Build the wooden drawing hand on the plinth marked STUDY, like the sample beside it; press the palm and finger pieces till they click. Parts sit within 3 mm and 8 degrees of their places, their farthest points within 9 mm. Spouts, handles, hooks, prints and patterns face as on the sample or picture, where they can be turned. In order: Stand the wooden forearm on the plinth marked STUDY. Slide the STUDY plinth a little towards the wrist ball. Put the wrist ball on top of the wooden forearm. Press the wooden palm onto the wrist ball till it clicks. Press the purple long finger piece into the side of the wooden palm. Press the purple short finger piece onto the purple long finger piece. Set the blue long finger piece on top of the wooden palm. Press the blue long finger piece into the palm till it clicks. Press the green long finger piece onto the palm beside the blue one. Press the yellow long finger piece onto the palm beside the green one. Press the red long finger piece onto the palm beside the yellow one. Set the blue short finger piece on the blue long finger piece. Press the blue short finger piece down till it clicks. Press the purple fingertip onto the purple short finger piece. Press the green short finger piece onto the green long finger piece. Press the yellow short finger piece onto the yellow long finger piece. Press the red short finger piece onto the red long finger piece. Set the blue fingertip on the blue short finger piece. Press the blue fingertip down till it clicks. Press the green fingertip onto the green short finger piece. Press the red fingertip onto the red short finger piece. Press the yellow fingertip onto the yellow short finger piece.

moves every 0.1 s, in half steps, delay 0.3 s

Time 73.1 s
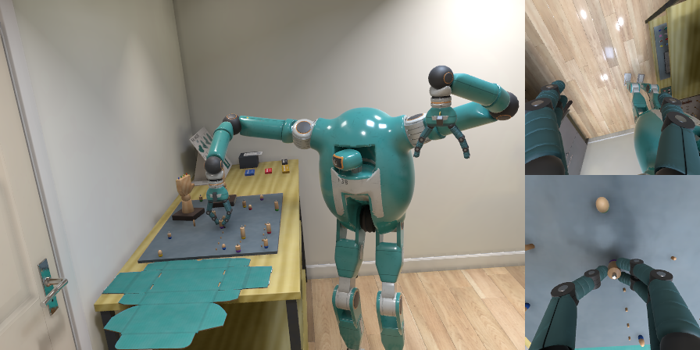C514 R437662714500600500598500482011t500486645i512513647m488515646e456576781 L628590622499600500410500545126t500575645i512426647m488426647e690564650

hold
hold
R496478505
R491452514500498500500
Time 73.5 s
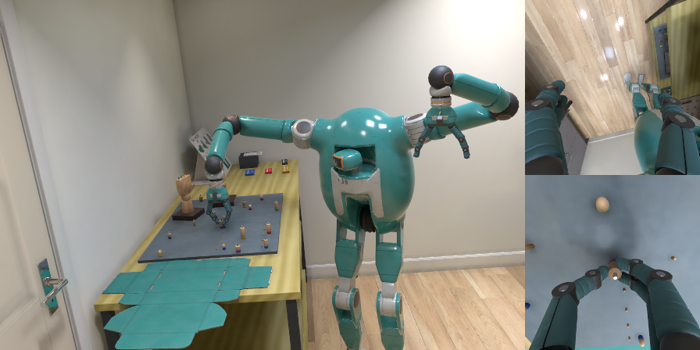C514 R437662714500600500598500482009t500487645i512512646m488514647e456576781 L628590622499600500410500545126t500575645i512426647m488426647e690564650

R483432534
R472424554500496500500
R466424567500496500500
R463428570501494498500
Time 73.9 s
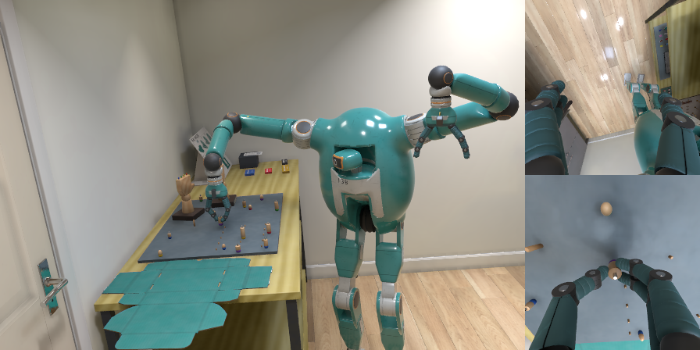C514 R436655716500600500599500483009t500487645i512512646m488514647e458571785 L628590622500600500410500545126t500575645i512426647m488426647e690564650

R462430572501494498500e533466542
R461432574500494500500e531472540
R460436577502494501500e531476535
R459440581502494501500e528480530
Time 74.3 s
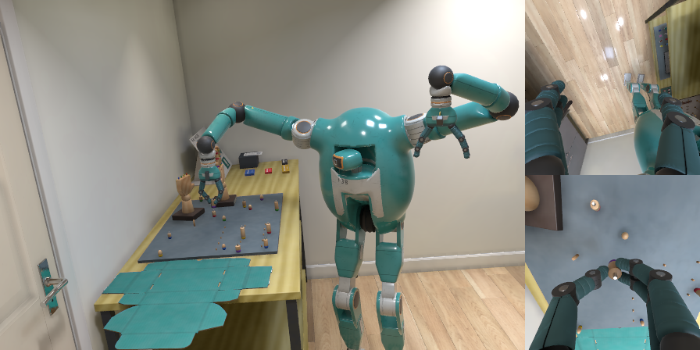C514 R428639730500600500599500487009t500487645i512512646m488514647e466561795 L628590623499600500410500545126t500575645i512426647m488426647e690564650

R459442581503494499500
R456444583501494498500
R455452586500494500500
R455460586502494501500
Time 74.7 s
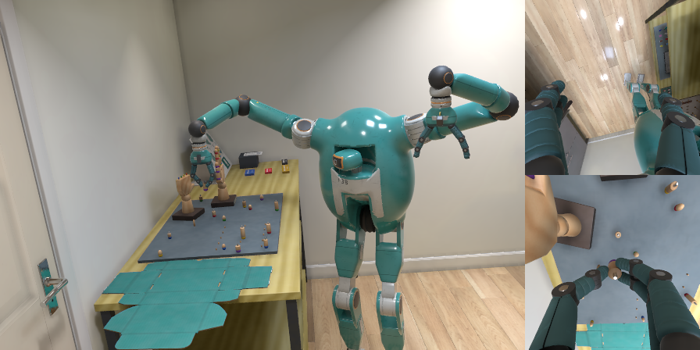C514 R420625747500600500600500491009t500487645i512512646m488514647e472557802 L628590622500600500410500545126t500575645i512426647m488426647e690564650

R456480584502494501500
R458504577
R472524554500498500500
R488534525
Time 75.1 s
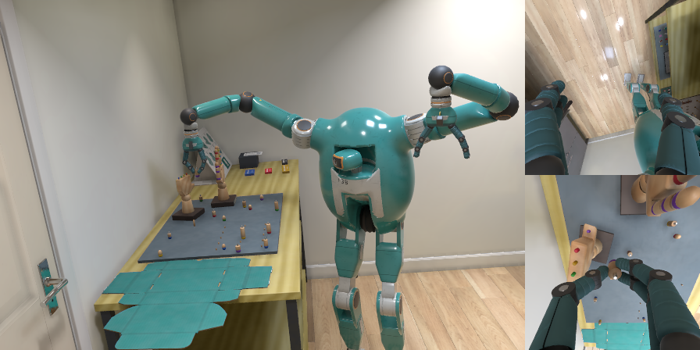C514 R410616765500600500600500496009t500487645i512512646m488514647e474555805 L628590623499600500410500545126t500575645i512426647m488426647e690564650

R496524507502498501500
Rm500492497
hold
hold
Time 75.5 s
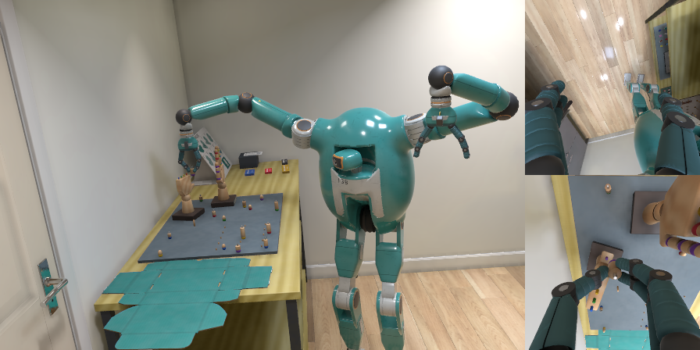C514 R405621775500600499600500497009t500487645i512512646m488514647e474556805 L628590623499600500410500545126t500575645i512426647m488426647e690564650

R491508501499500497500
R480518502497500497500
R480522496497500497500
R488518492497500497500
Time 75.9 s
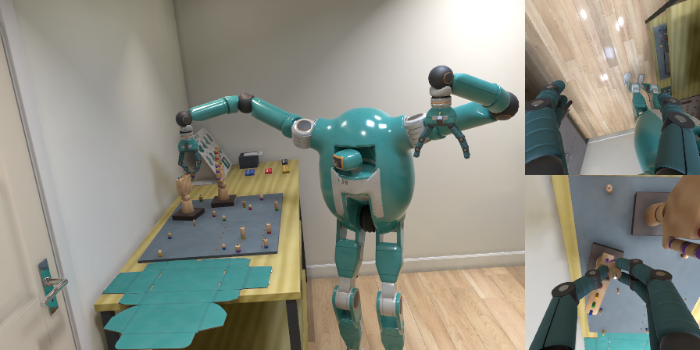C514 R405621775500600500600500498009t500487645i512512646m488514646e473557804 L628590622499600500410500545126t500575645i512426647m488426647e690564650

R496516494
R498514499
R500514500
R500512500
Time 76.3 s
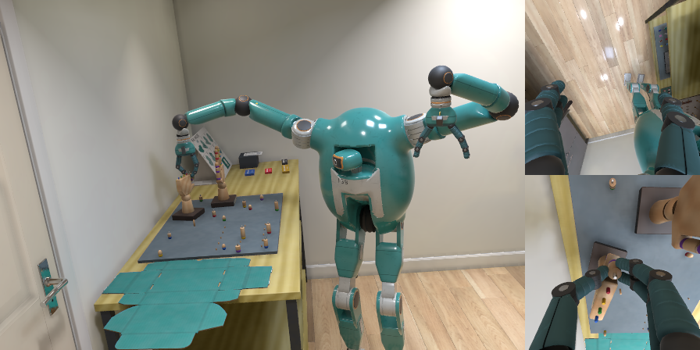C514 R401625774503600498600497498009t500487645i512512646m488514646e470559801 L628590622500600500410500545126t500575645i512426647m488426647e690564650

hold
hold
hold
R500504500t500515494i500489496m500487495
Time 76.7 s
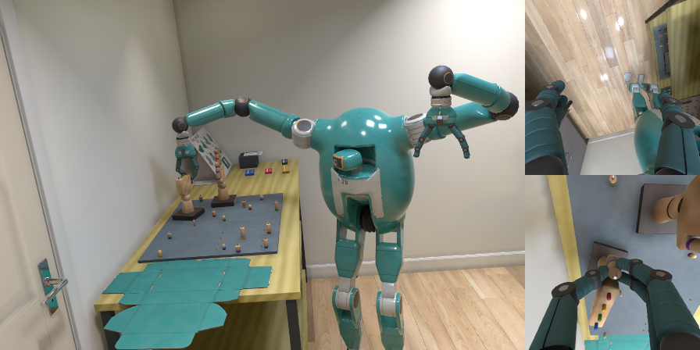C514 R401628774503600498600497498009t500487645i512512646m488514646e470559801 L628590622499600500410500545126t500575645i512426647m488426647e690564650

R500506500t500524487i500481492m500479490
R498510499t500528483i500478489m500475487
R498514499t500528483
R498516499501500498500
R498518499i500479490
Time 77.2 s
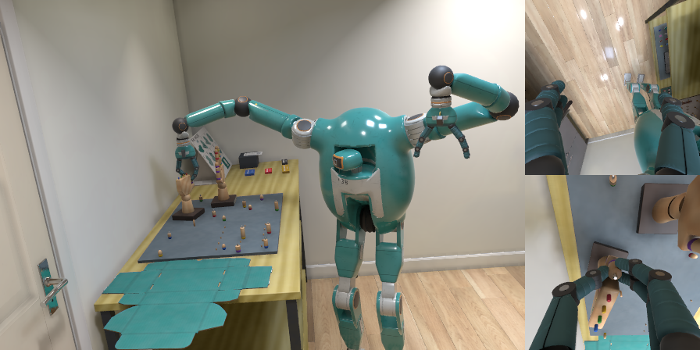C514 R401628774502600498600498498007t500488645i512511646m488513646e470559801 L628590622499600500410500545126t500575645i512426647m488426647e690564650

R498522499
R498522499
Ri500478489m500476489
hold
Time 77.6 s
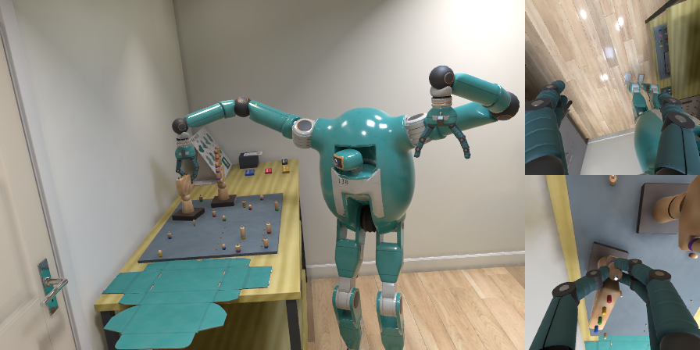C514 R401629774503600498600497498006t500489644i512511646m488513646e469560801 L628590622499600500410499545126t500575645i512426647m488426647e690564650

hold
R499510497
R501500498t500521489i500483493m500482493
R503498499t500508497i500494498m500494498
Rt500499500i500501500m500501500
Rt500498500i500502500m500502500
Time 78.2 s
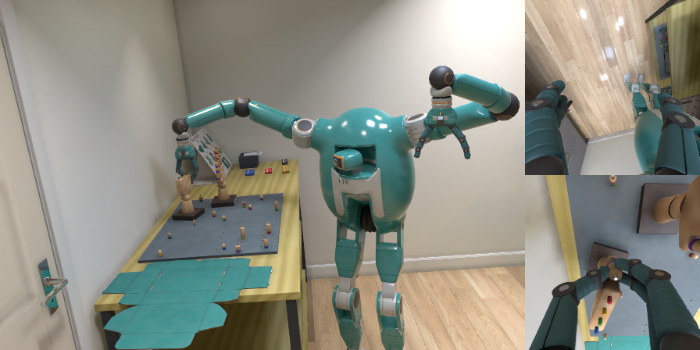C514 R401629774503600498600497498006t500489644i512511646m488514646e469560800 L628591622499600500410500545126t500575645i512426647m488426647e690564650

Rt500498500i500503500m500503500
Rt500498499i500504499m500503499
Rt500498499m500503500
Rm500501500
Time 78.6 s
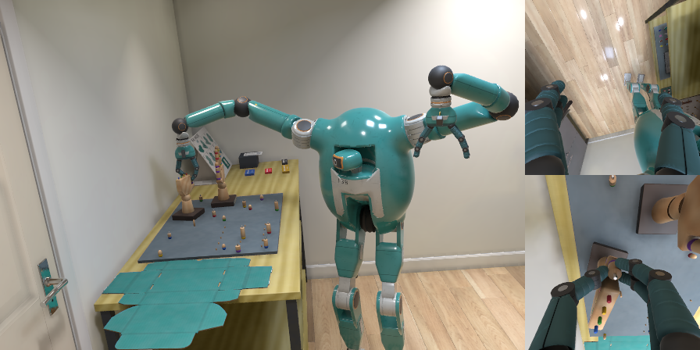C514 R401629774503600498600497498011t500486645i512512646m488515646e469560801 L628590623499600500410500545126t500575645i512426647m488426647e690564650

Ri500501500
Rm500499500
hold
hold
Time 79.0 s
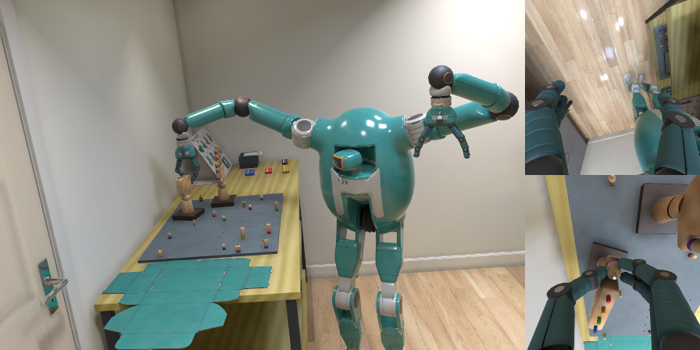C514 R401629774503600498600497498016t500483644i512516645m488517646e469560801 L628590622499600500410500545126t500575645i512426647m488426647e690564650

R499476497t500496501i500504501m500503500
R503450490t500495501i500505501
R514436469t500495501m500503501
R526436441t500497501m500502501
R535456417500498500500
R540482404499498502500
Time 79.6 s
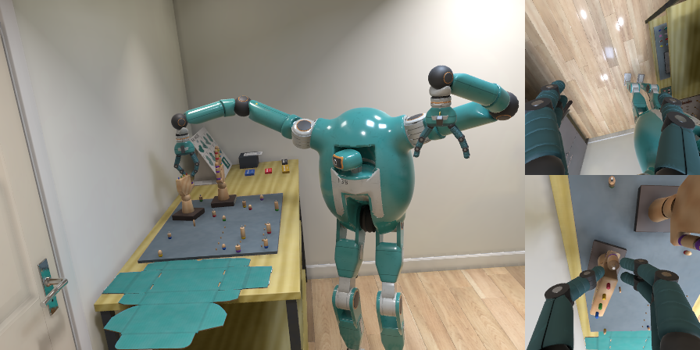C514 R402620771503600498600497498024t500478645i512520646m488520646e470558801 L628590623500600500410500545126t500575645i512426647m488426647e690564650

R543502400499498502500
R544510399500498500500
R544518399500498500500t500501500
R541524400500496500500
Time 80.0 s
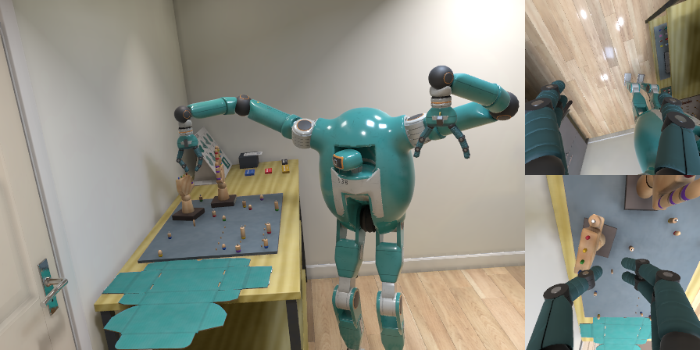C514 R411614752502600498600498499027t500477646i512520646m488521647e469558799 L628590622500600500410500545126t500575645i512426647m488426647e690564650

R540528402
R542530404500498500500
R542534404499498502500
R542536402
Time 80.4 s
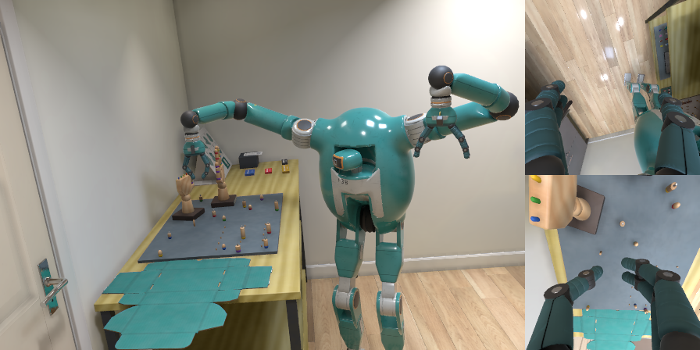C514 R420619731502600499600498501026t500478646i512520646m488521647e464563792 L628590622500600500410500545126t500575645i512426647m488426647e690564650

R542536404498496499500
R541536406500496500500
R539540406e478532426
R539542405499498502500
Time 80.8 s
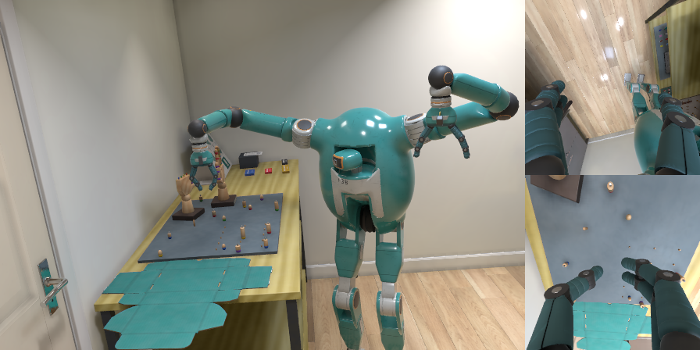C514 R430626710502600499600498503026t500478646i512520646m488521647e457570781 L628590622500600500410500545126t500575645i512426647m488426647e690564650

R541540406497496501500
R541542406
R539544407500498500500
R540546408
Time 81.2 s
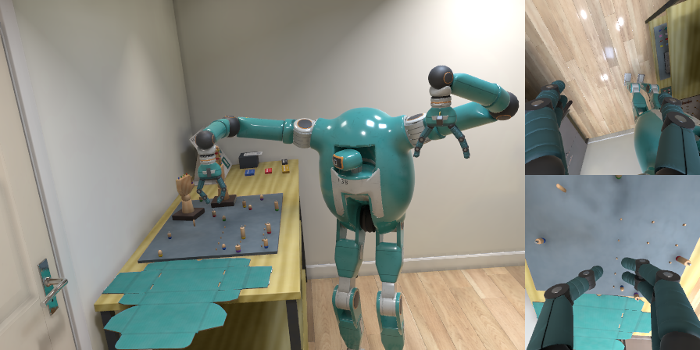C514 R438634690501600499600499505026t500478646i512520646m488521647e453577764 L628590622500600500410500545126t500575645i512426647m488426647e690564650

R540544408499498502500
R540544408499498502500
R537544413499498502500e522526414
R535542419
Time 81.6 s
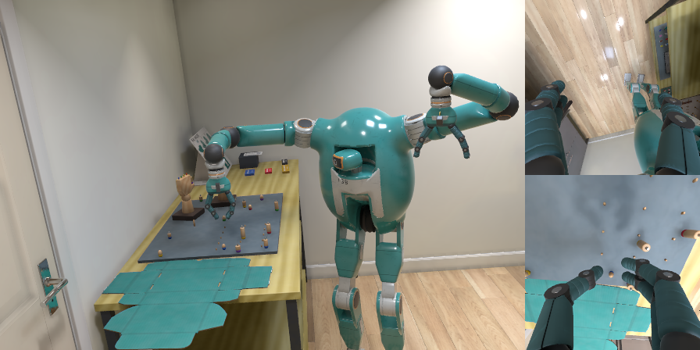C514 R447644670501600500600499506026t500478646i512520646m488521647e454586745 L628590622500600500410500545126t500575645i512426647m488426647e690564650

R527534435
R521524456500498500500
R509512480
hold
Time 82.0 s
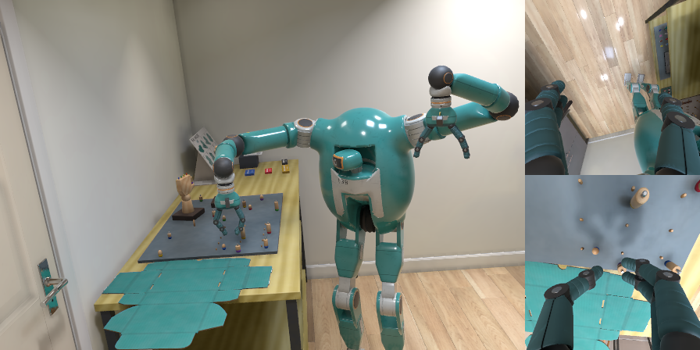C514 R455652653500600500600500507026t500478646i512520646m488521647e459591728 L628590622500600500410500545126t500575645i512426647m488426647e690564650

R500500500
hold
R500502500
R504514501
R508528501
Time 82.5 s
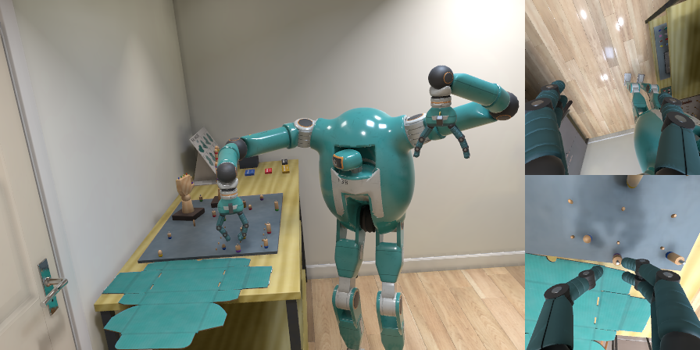C514 R456654650500600500600500508026t500478646i512520646m488521647e461592726 L628590623499600500410500545126t500575645i512426647m488426647e690564650

R508536501
R504534499
R500528500
R500520500
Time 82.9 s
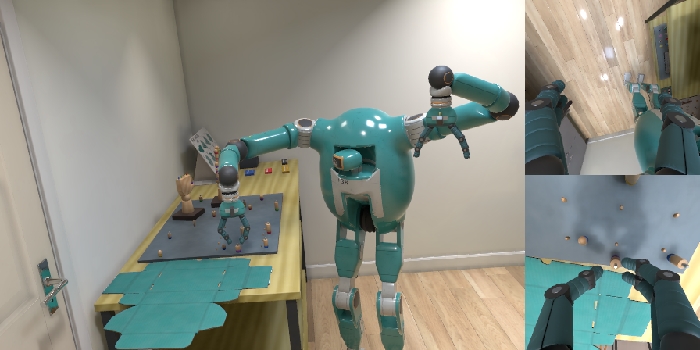C514 R457659650500600500600500508026t500478646i512520646m488521647e461595726 L628590622500600500410500545126t500575645i512426647m488426647e690564650

R500510500
hold
hold
Rt500505500i500497501m500495500
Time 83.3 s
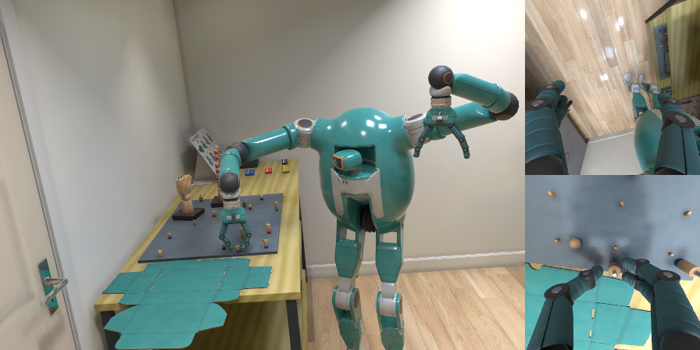C514 R457663650500600500600500508026t500478646i512520646m488521647e461597725 L628590622500600500410500545126t500575645i512426647m488426647e690564650

Rt500506500i500490501
Rt500506500i500493500m500494500
Rt500506500i500493500m500494500
Rt500505500m500494500
Rt500503499i500496499m500498499
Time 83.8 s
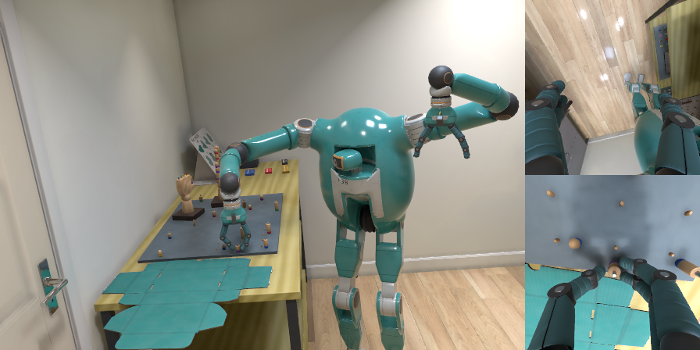C514 R457663650500600500600500508015t500483646i512514647m488516647e461597725 L628590622499600500410500545126t500575645i512426647m488426647e690564650

Rt500505497i500494497m500496498
Rt500507496i500493497m500495497
Rt500507497
Rt500508497m500495498
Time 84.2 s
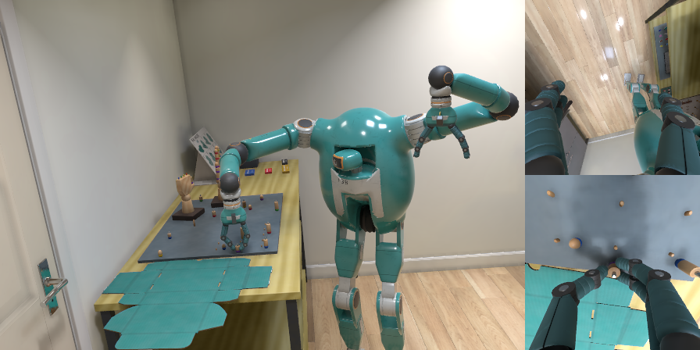C514 R457663650500600500600500508010t500486646i512512647m488513647e461597725 L628590622499600500410500545126t500575645i512426647m488426647e690564650

hold
hold
R498478506i500494498m500494498
R493456515
R481440538
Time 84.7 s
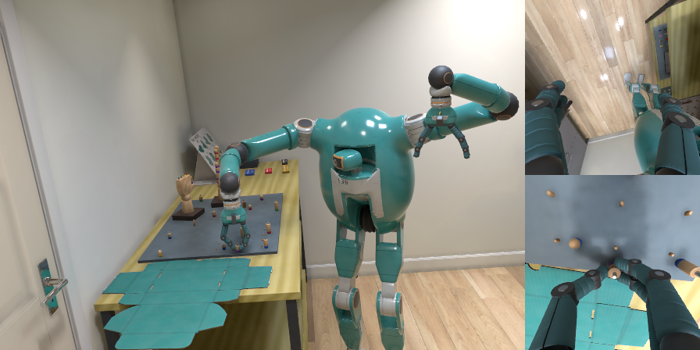C514 R457663650500600500600500508008t500487645i512511646m488513646e461597725 L628590622499600500410500545126t500575645i512426647m488426647e690564650

R473440565500502500500
R465444581i500493498
R463450587500502500500e477458585
R461456588
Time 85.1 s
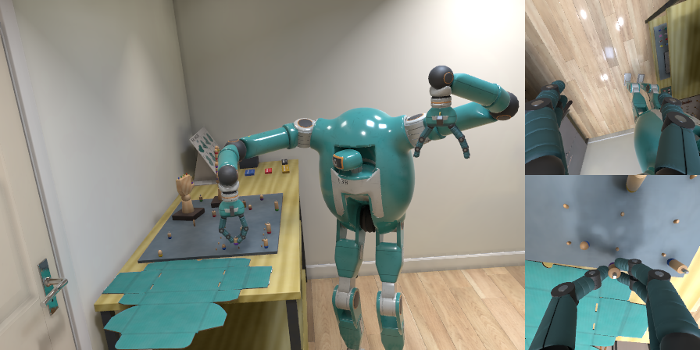C514 R455654656500600500600500508008t500487645i512511646m488513646e457591734 L628590622499600500410500545126t500575645i512426647m488426647e690564650

R461458588501502498500
R460460590503502499500
R460462590502504501500
R462464591
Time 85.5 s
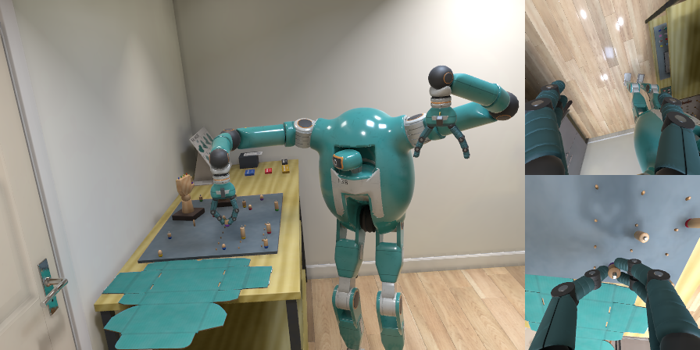C514 R446643675499600499600501506008t500487645i512511647m488513646e453583753 L628590622499600500410500545126t500575645i512426647m488426647e690564650

R460466592501502498500
R460466592501502498500
R460466592500502500500
R460468592502504501500
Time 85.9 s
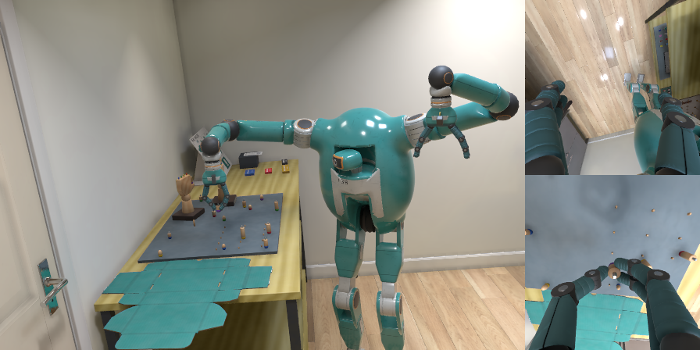C514 R438635694499600499600501504008t500487645i512511647m488513646e454575770 L628590622499600500410500545126t500575645i512426647m488426647e690564650

R459470594
R460472592
R459472594500504500500
R459472594
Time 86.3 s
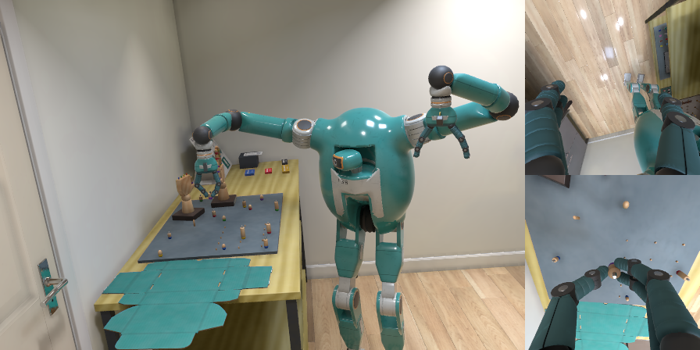C514 R429628714500600499600500502008t500487645i512511647m488513646e459567785 L628590623499600500410500545126t500575645i512426647m488426647e690564650

R459472594502502501500
R459474594503502499500
R459476594
R458478596502502501500e520488528
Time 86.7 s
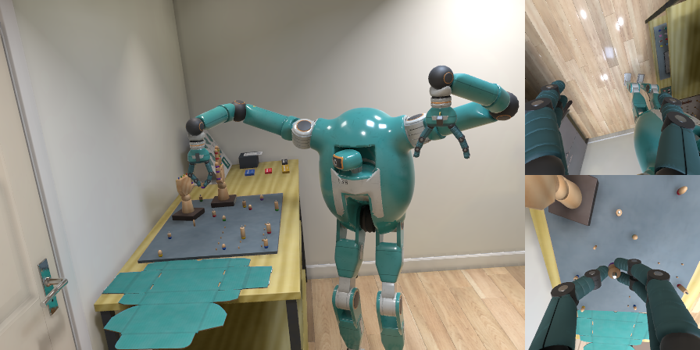C514 R420622734500600499600500500008t500487645i512511647m488513646e466560796 L628590623499600500410500545126t500575645i512426647m488426647e690564650

R458478596e517494525
R462482591500502500500
R465490583
R470496566502502501500
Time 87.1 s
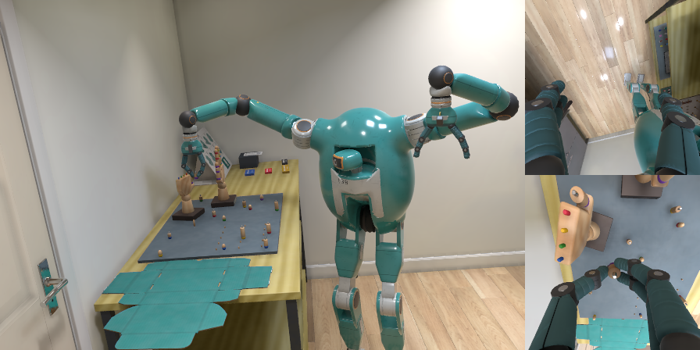C514 R411617755500600500600500499008t500487645i512511647m488513646e471557801 L628590622499600500410500545126t500575645i512426647m488426647e690564650

R481504544
R491506522
hold
hold
